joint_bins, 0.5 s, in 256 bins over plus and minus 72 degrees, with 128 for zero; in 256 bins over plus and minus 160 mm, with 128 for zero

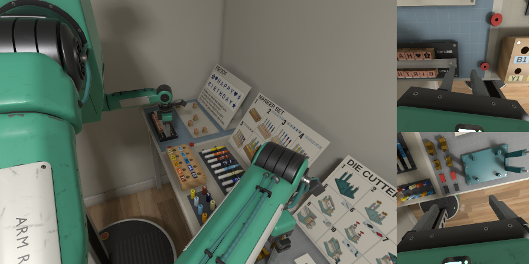R joints -3 60 -6 122 60 -98 31, 405 -424 267, 0 0 -100, 0 -100 0, 110. L joints -14 17 -5 112 16 -95 3, 361 299 67, 0 -1 -100, -15 -99 1, 34. Torso joints 880. Base. Camera 187 -626 740, 28 76 -59, 94 -34 1

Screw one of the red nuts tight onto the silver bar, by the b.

128 128 128 128 128 128 128 255 128 93 144 128 98 125 195 79 128 128 128 128
